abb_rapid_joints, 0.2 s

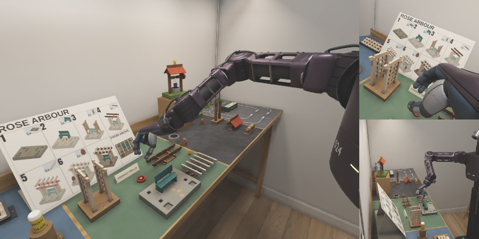R joints 93 43 -114 108 31 -51 117, 573 -96 157, 21 34 -92, 96 -25 13, 23, tips 12 21 104, 20 58 105, 6 57 106, -8 34 55, -18 32 50. Torso joints 742. Base. Camera 281 322 471, 34 -86 -38, -94 -35 -3
MoveAbsJ [93.0,42.5,-114.4,108.2,30.6,-51.2,116.7], vmax, fine, tool0;
g_MoveTo 23.5;
Set_thumb [12.4,21.3,104.3];
Set_index [19.9,57.5,105.5];
Set_middle [5.6,57.2,105.5];
Set_ring [-7.9,34.1,54.9];
Set_little [-17.9,32.4,49.7];
Set_torso [741.5];
Set_base [0.0,0.0,0.0];

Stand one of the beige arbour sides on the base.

MoveAbsJ [98.2,38.4,-117.7,101.8,41.1,-43.9,102.2], vmax, fine, tool0;
Set_thumb [12.5,21.3,104.3];
Set_index [19.9,57.6,105.4];
Set_middle [5.6,57.3,105.5];
Set_ring [-8.0,34.2,54.4];
Set_little [-17.6,32.5,49.1];
Set_base [-0.1,-0.1,0.0];
